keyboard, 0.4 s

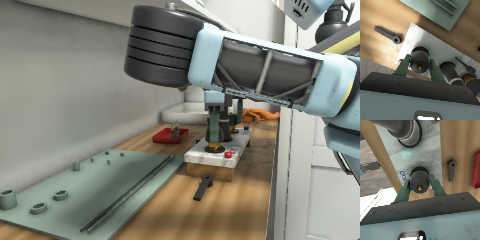R 166 182 829, 1 100 1, -92 0 39, 48. L 86 181 642, -1 100 0, 14 0 99, 48. Base. Camera 287, -1 21 98, 100 3 0

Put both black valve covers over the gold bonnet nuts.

R> f8 x6 L> f9 x6
